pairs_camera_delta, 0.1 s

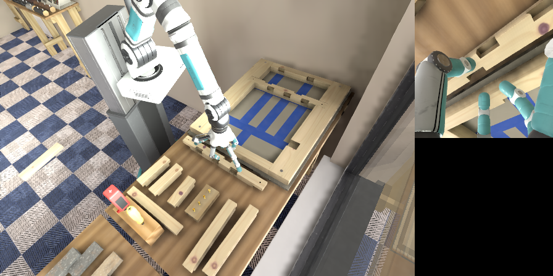R 63 57 1002, 12 63 77, 64 -64 43, 47, tips 0 -32 147, 113 -37 129, 19 25 147, -18 26 147, -113 -36 129. Base. Camera 900, -11 -63 -77

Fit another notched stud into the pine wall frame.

position x=-6 y=+6 z=+2 rotation rx=-0.1 ry=-0.6 rz=-0.3 grip=-1 thumb thumb_x=+0 thumb_y=+0 thumb_z=+0 index index_x=+0 index_y=+0 index_z=+0 middle middle_x=+0 middle_y=+0 middle_z=-1 ring ring_x=+0 ring_y=+0 ring_z=+0 little little_x=+0 little_y=-1 little_z=+0
